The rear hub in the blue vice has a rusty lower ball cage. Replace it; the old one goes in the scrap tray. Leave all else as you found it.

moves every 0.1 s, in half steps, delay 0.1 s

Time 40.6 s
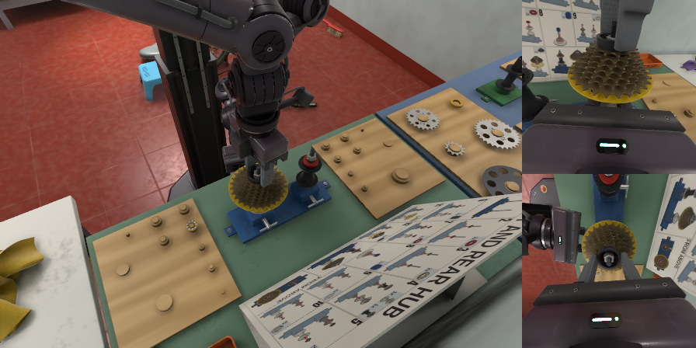C553 R501620340500600500573500431044e438514323 L501639338524521405403500475023e529587449

R499500503500392500500
R499500503498392501500
R499500503498390501500e522466510
R499500503500390500500
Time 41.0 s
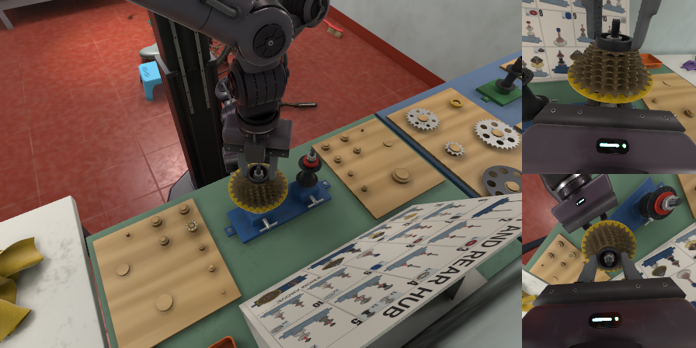C553 R501620340500600500600500507044e442507324 L501639338524521405403500475023e529587449

R499500503500390500500
R499500503500390500500
R499500503500390500500e513488507
R499500503500390500500e503498501
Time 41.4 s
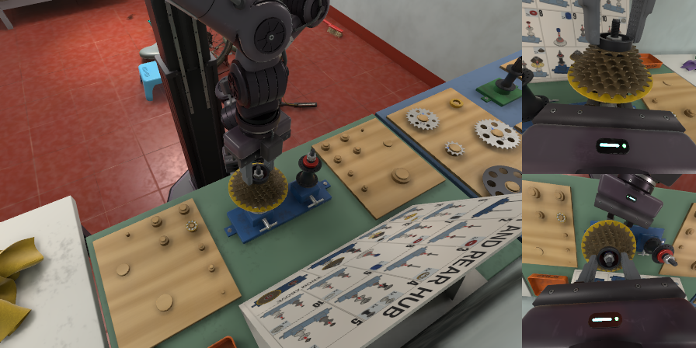C553 R501620340500600500561500579044e446501326 L501639338524521405403500475023e529587449

R499500503500392500500e499508498
R499500503500392500500e503500501
R499500503500390500500e503498501
R499500503500390500500e503500501
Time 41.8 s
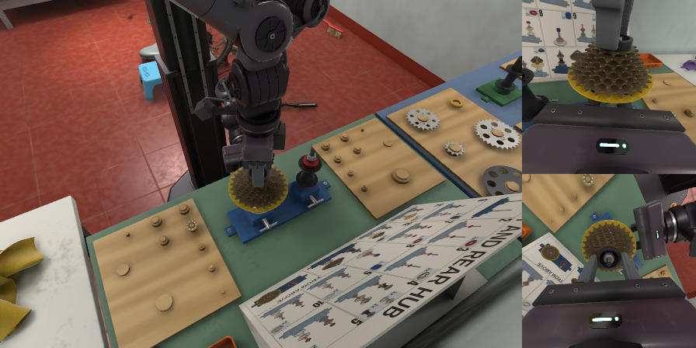C553 R501620340500600500482500598043e446501327 L501639338524521405403500475023e529587449

R498500501500390500500e502504499
R498500501500390500500e497508497
R498500501500392500500e500500500
R498500501500400500515e503500501
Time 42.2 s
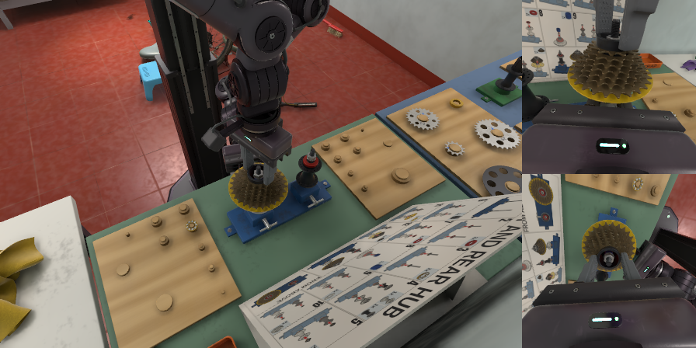C553 R501620340500600500415500553043e446501326 L501639338524521405403500475023e529587449

R498500501500436500510
hold
hold
hold
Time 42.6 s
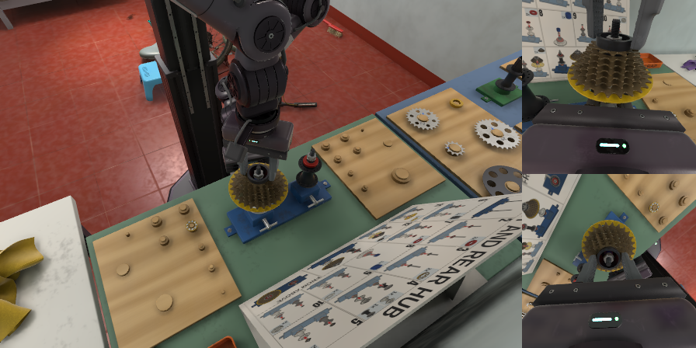C553 R500620340500600500404500527053e446501327 L501639338524521405403500475023e529587449

R501498502500500500500
hold
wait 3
R499498503500546500500
R499498503498594501500
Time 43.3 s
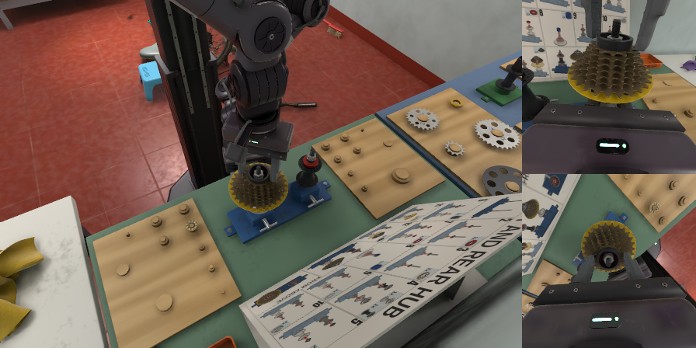C553 R500620340500600500405500531054e445502326 L501639338524521405403500475023e529587449

R499500503498610501500
R499500503500610500500
R499498503500610500500
R499498503500610500500
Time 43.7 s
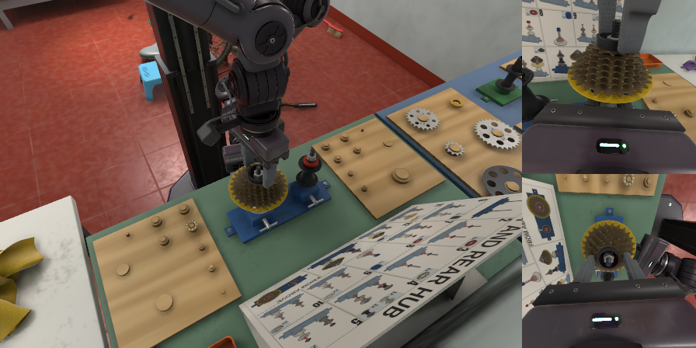C553 R501620340500600500458500591054e441510324 L501639338524521405403500475023e529587449

R499500503500610500500
R499500503500608500500
R501498502498608501500
R501498502498610501500e491524499
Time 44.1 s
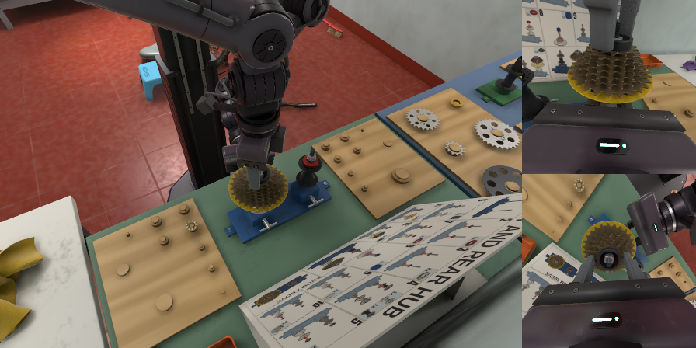C553 R500620340500600501539499592054e437517323 L501639338524521405403500475023e529587449

R499500503500610500500
R499500503500610500500
R499498503500610500500
R499498503500610500500
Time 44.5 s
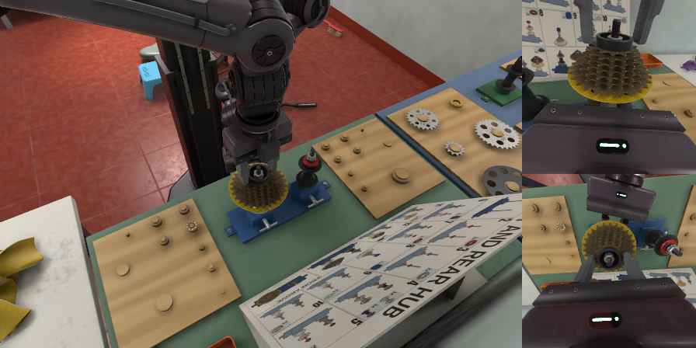C553 R501620340500600501595500532054e435523322 L501639338524521405403500475023e529587449

R501500502500610500500e498504501
R501500502498610501500
R501498502498608501500e504496501
R499498503500610500500e504498501
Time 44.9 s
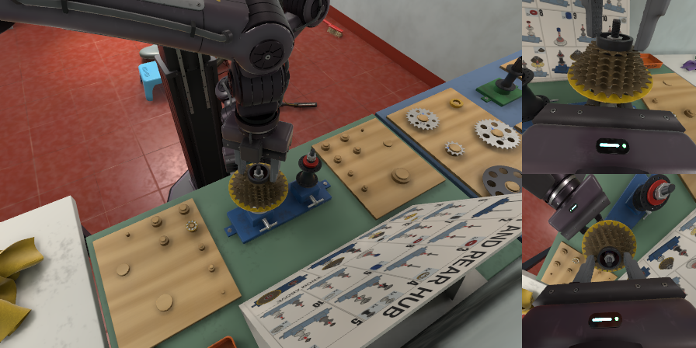C553 R501620340500600500587500451054e434525322 L501639338524521405403500475023e529587449

R499498503500610500500e504498501
R499500503500610500500e503504501
R499498503500610500500e504496501
R498498501500610500500e500500500
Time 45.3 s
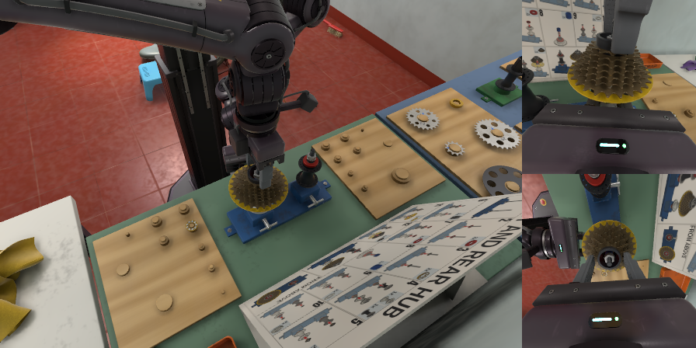C553 R501620340500600500522500403054e435524323 L501639338524521405403500475023e529587449

R499498503500610500500e504498501
R499500503500610500500e500500500
R501498502500610500500
R498498501500602500500e494520502
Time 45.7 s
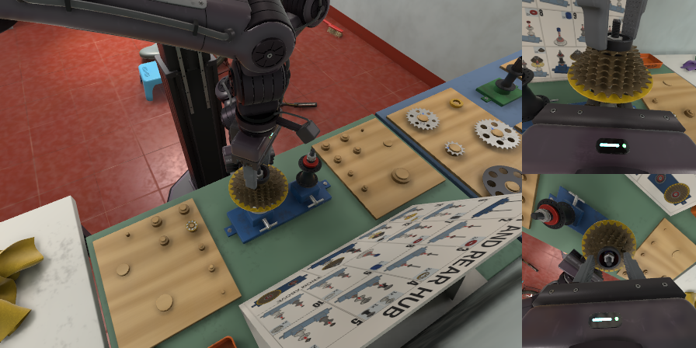C553 R501620340500600500443500418054e434526323 L501639338524521405403500475023e529587449

R498500501500564500500
R499498503500522500500
hold
R499498504500500500460
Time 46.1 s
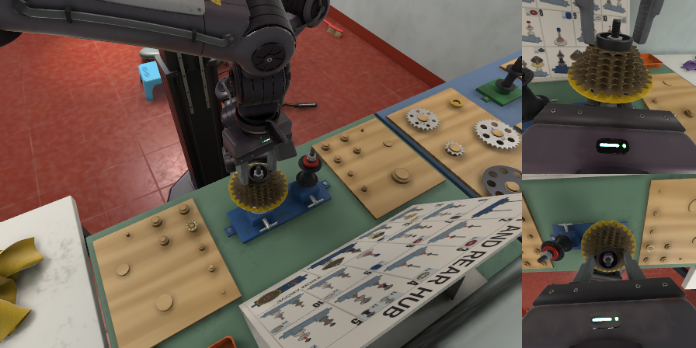C553 R500620340500600500416500446053e434527323 L501639338524521405403500475023e529587449

R499500503500500500460
R501500502500498500460
hold
R499498503500500500460
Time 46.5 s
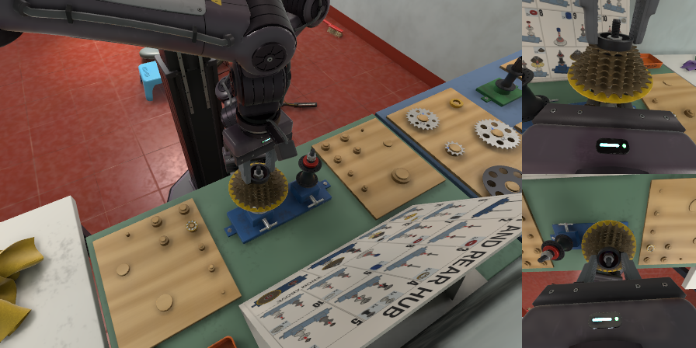C553 R501620340500600500416500446043e434527323 L501639338524521405403500475023e529587449

R499498503499500498490
R499498503499500498490
R499498503500500500490
hold
hold
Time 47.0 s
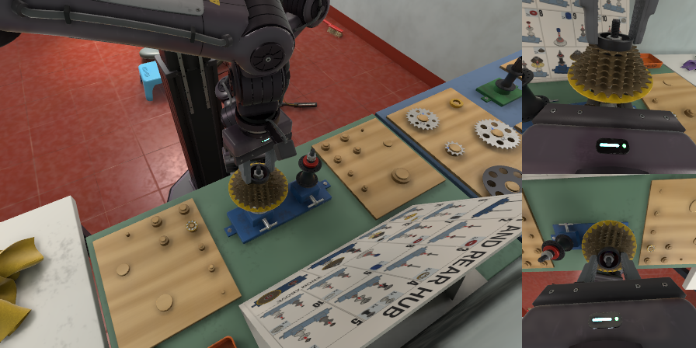C553 R501620340500600500416500446043e434527323 L501639338524521405403500475023e529587449

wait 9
R497498503
hold
hold
R499498503500454500500
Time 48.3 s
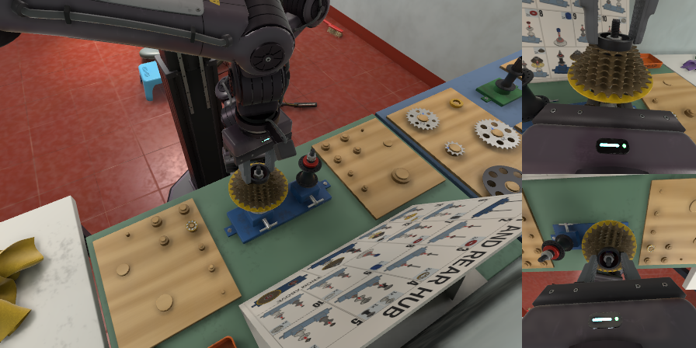C553 R501620340500600500416500446043e433527323 L501639338524521405403500475023e529587449

R499498503500408500500e510478499
R499498503500392500500
R499498504500390500500
R499498504500390500500e515468500
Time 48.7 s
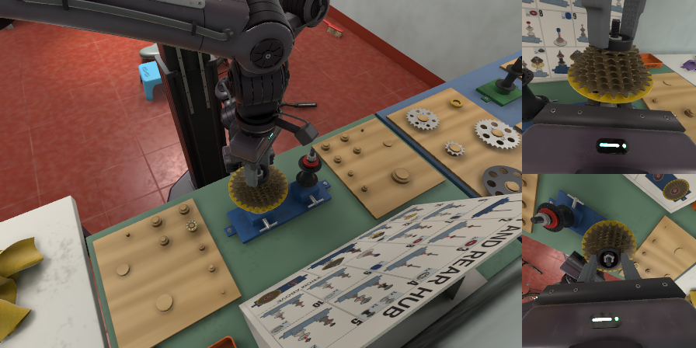C553 R501620340501600500476500403043e435522322 L501639338524521405403500475023e529587449

R499498503500390500500
R499498503500390500500
R497498503500390500500
R497498503500390500500e516468503
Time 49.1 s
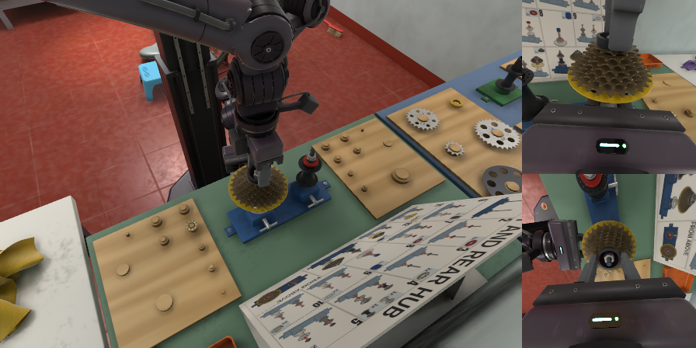C553 R501620340501600500556500417043e437516322 L501639338524521405403500475023e529587449

R499498503499390503500
R499498503499390503500
R499498503500392500500
R497498503500392500500e518464509
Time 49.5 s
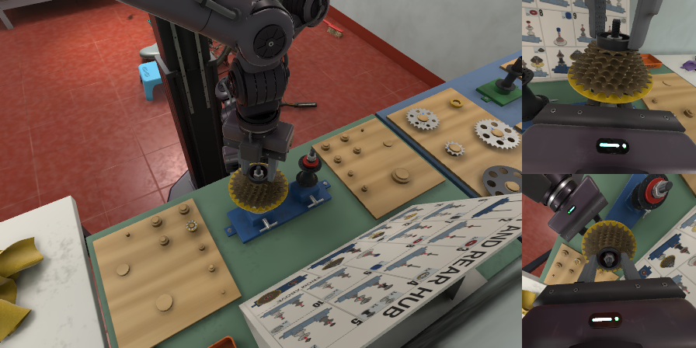C553 R501620340500600500599500487043e441509324 L501639338524521405403500475023e529587449

R497498503500390500500
R499498503500390500500
R499498503498390501500
R499498503498390501500e515484508
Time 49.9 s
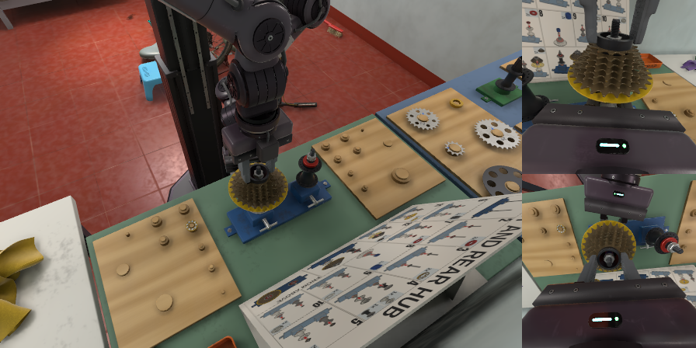C553 R501620340500600500576500565043e445502326 L501639338524521405403500475023e530588449

R499498503500392500500e504498501
R499498503500392500500e502502499
R497498503500390500500e503500501
R497498503500390500500e500502500
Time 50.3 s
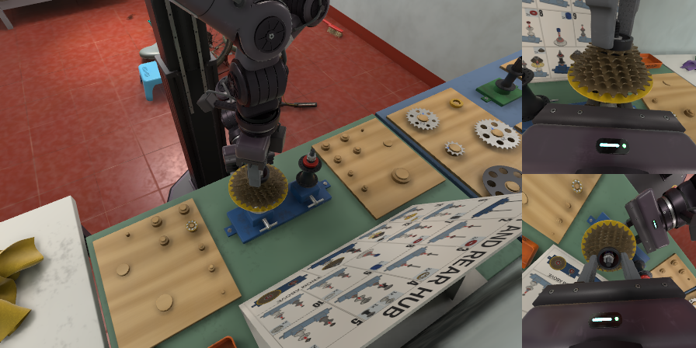C553 R501620340500600500503500600043e446501326 L501639338524521405403500475023e529587449

R499498503500390500500e500502500
R499498503500390500500e500500500
R499498503500392500500e500500500
R499498503500390500500e500500500
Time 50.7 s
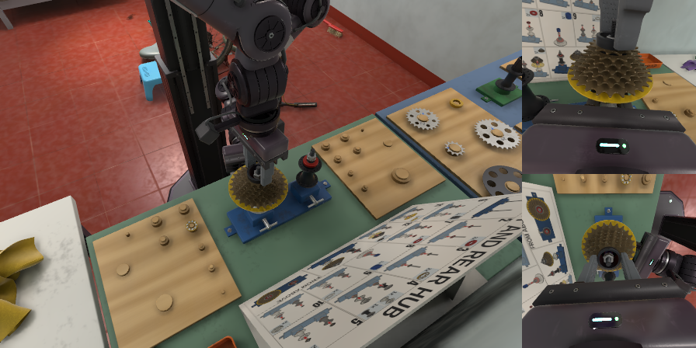C553 R501620340500600500428500569043e446501327 L501639338524521405403500475023e529587449

R499498503500398500514e499508498
R499498503500438500511
R499498503500478500500
hold
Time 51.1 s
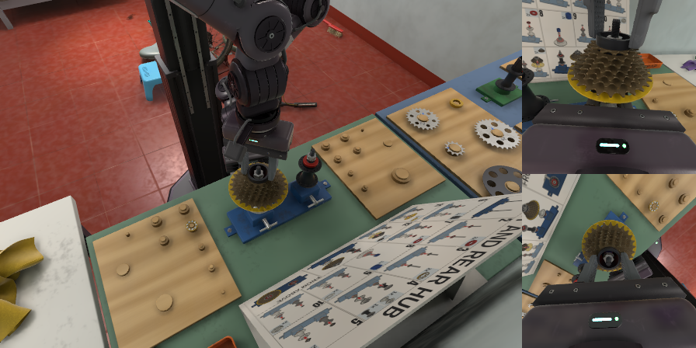C553 R500620340500600500404500526054e446501326 L501639338525521405403500475023e529587449

hold
hold
hold
R498498501
hold
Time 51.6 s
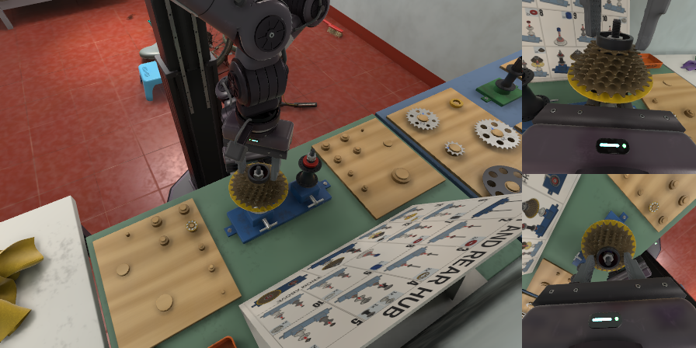C553 R500620340500600500404500527054e446501326 L501639338524521405403500475023e529587449

hold
hold
R499498503500546500500
R499498503500594500500
R498500501500610500500
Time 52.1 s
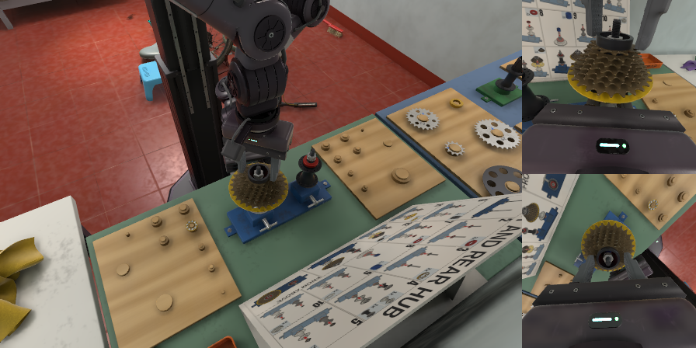C553 R500619340500600500413500549054e444504325 L501639338524521405403500475023e529587449

R498500501498610501500
R499500503500610500500
R501498504500610500500
R499498503500610500500
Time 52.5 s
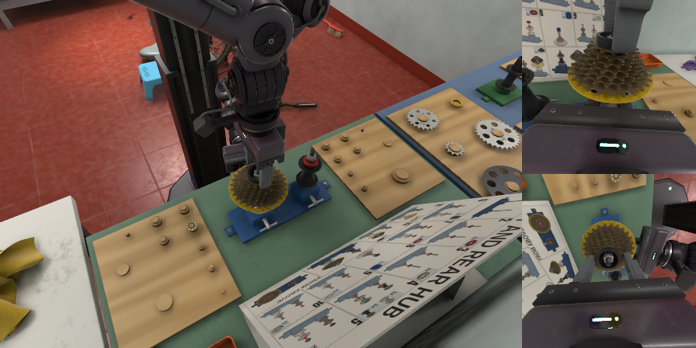C553 R500620340500600500478500598054e440512323 L501639338524521405403500475023e529587449

R499498503500610500500
R498500501500610500500e489526497
R499500503500608500500
R499498503498608501500
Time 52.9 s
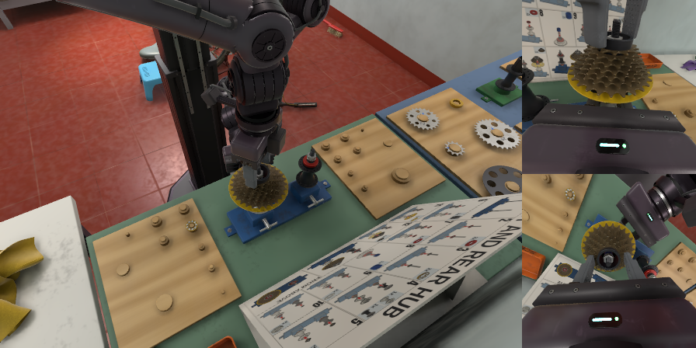C553 R500620340500600500558500582054e436518322 L501639338525521405403500475023e529587449

R499498503498610501500
R501500502500610500500
R501500502500610500500e496516501
R499498503500610500500e503502501
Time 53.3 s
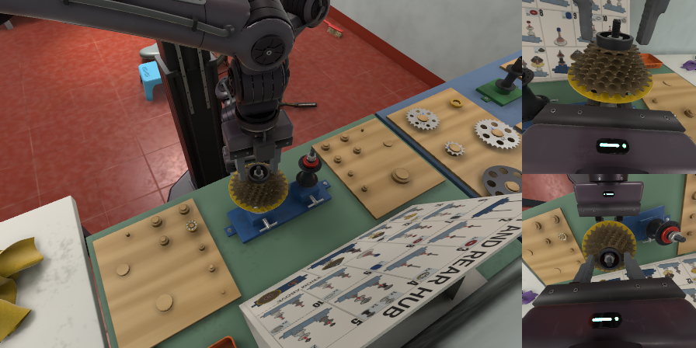C553 R500620340500600500599500512054e434524322 L501639338524521405403500475023e529587449

R499498503500610500500
R499500503500610500500e500500500
R499500503500610500500
R501498502500608500500e502494499
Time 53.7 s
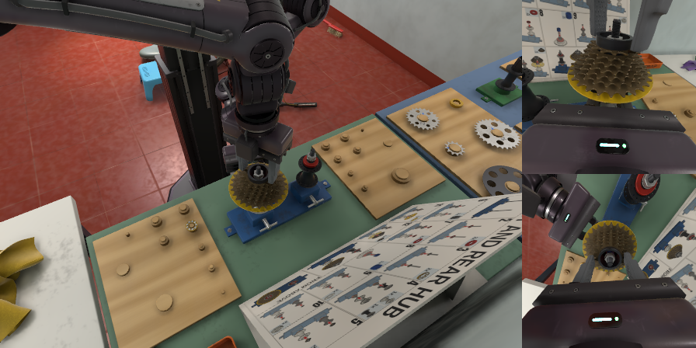C553 R500620340500600500575500434054e434525322 L501639338525521405403500475023e529587449

R499498503500610500500e504496501
R499498503500610500500e504498501
R499500503500610500500e503504501
R498498501500610500500e500500500
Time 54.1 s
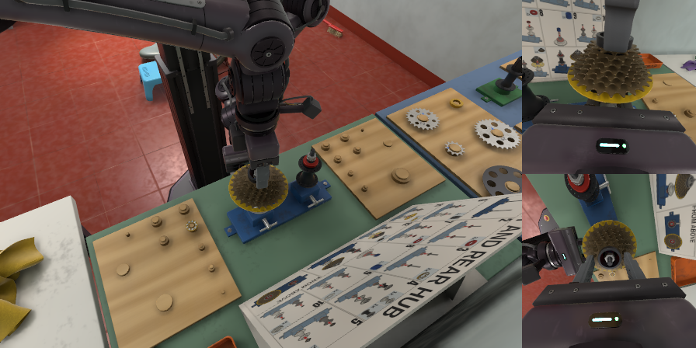C553 R500620340500600500501500400054e434524322 L501639338525521405403500475023e529587449

R499498503500610500500e500500500
R499498503500610500500
R501498502500602500500e499518503
R498500501500564500500
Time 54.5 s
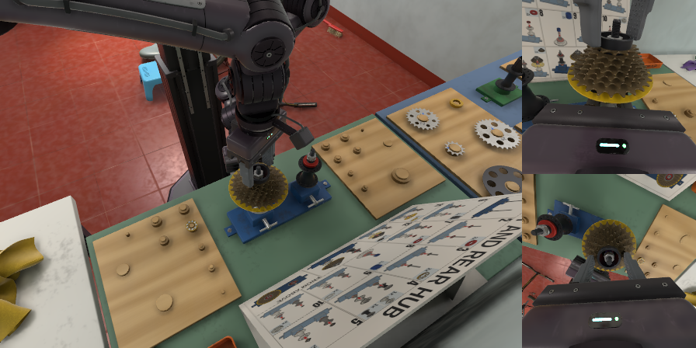C553 R500620340500600500427500432054e434526323 L501639338524521405403500475023e529587449

hold
R499498503
R501498502500500500460
R501498502500500500460
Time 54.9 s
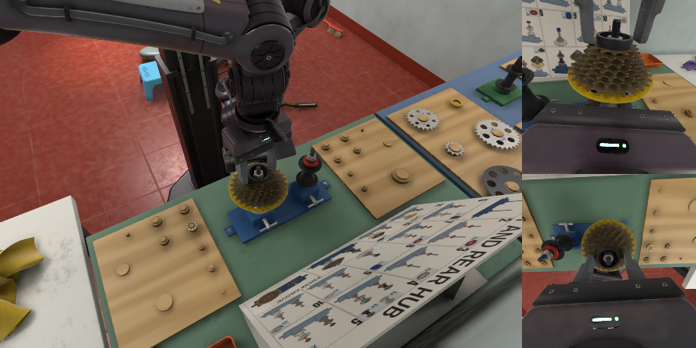C553 R500620340500600500416500446054e434527323 L501639338524521405403500475023e529587449

R499498503500500500460
hold
R499498503500500500460
R499498503500500500490
